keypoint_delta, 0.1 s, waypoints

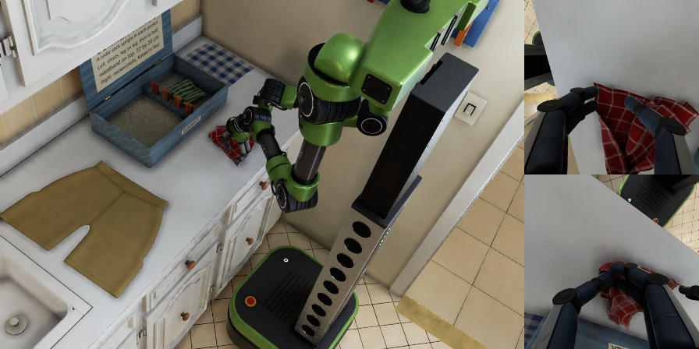R 221 1471 1458, -3 100 -2, 3 -2 -100, 0, tips 0 -5 142, 12 6 144, -12 6 145. L 132 1498 1328, 2 100 -2, -76 3 65, 36, tips 0 27 146, 12 -26 147, -12 -26 147. Base. Camera 1539, 12 77 63, 99 -15 0

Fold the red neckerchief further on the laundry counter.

R501500500499499505500499496t500513492i500487494m500488494 L502508499499500501499500502t500500500i500500500m500500500
